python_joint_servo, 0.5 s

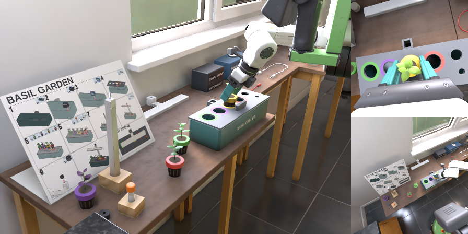R joints 96 85 -89 135 -116 79 58, 670 -175 130, 45 -13 -88, -29 -96 0, 52. Torso joints 344. Base. Camera 423 976 604, 33 -83 -44, -93 -38 2
arm.servo_j([1.671, 1.480, -1.560, 2.364, -2.033, 1.377, 1.007])
arm.gripper.move(0.052)
torso.move(0.344)
base.move(0.000, 0.000, 0.000)

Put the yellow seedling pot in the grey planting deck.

arm.servo_j([1.675, 1.449, -1.611, 2.356, -2.091, 1.359, 1.004])
arm.gripper.move(0.041)
